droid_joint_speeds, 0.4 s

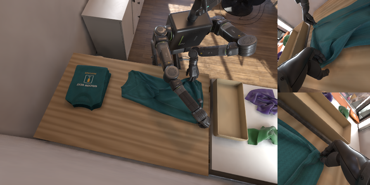R joints 92 6 -87 27 108 -67 -52, 679 -70 20, -6 -13 -99, 38 91 -14, 0, tips 14 40 124, 22 51 126, 3 49 127, -13 47 121, -27 49 109. L joints 117 3 -113 131 65 -81 132, 317 -25 35, -9 1 -100, -100 1 9, 31, tips 15 -24 124, 21 -70 125, 4 -70 125, -13 -70 122, -27 -72 109. Torso joints 209. Base. Camera 805 -544 1070, -39 8 -92, 22 97 -1

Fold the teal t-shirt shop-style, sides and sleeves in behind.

[0.00, 0.00, 0.00, 0.00, 0.00, 0.00, 0.00, 1.00, 0.000, 0.000, 0.000, 0.000, 0.000, 0.000, 0.000, 0.000, 0.000, 0.000, 0.000, 0.000, 0.000, 0.000, 0.000, 0.11, 0.09, 0.15, 0.06, 0.17, -0.04, -0.08, 0.53, 0.000, 0.009, 0.000, 0.000, -0.009, 0.000, 0.000, -0.009, 0.000, 0.000, -0.010, 0.000, 0.000, -0.010, 0.000, 0.000, 0.000, 0.000, 0.000]
